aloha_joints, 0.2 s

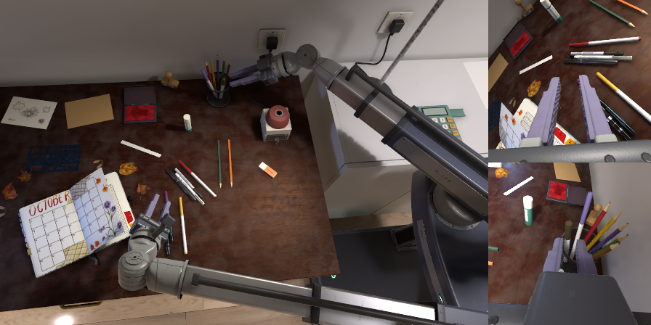R joints 50 80 80 48 -51 -71, 615 -624 151, 85 -11 -52, -3 -99 16, 16. L joints -16 223 237 52 -85 61, 845 -252 127, -14 -78 -62, -77 48 -43, 24. Torso joints 535. Camera 716 18 991, -11 -39 -91, -99 11 7
[-0.279, 0.223, 0.237, 0.904, -1.487, 1.059, 0.30, 0.866, 0.080, 0.080, 0.838, -0.884, -1.245, 0.21, 0.535]

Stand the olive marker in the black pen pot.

[-0.279, 0.223, 0.237, 0.903, -1.487, 1.060, 0.30, 0.929, 0.067, 0.067, 0.970, -0.917, -1.358, 0.51, 0.535]
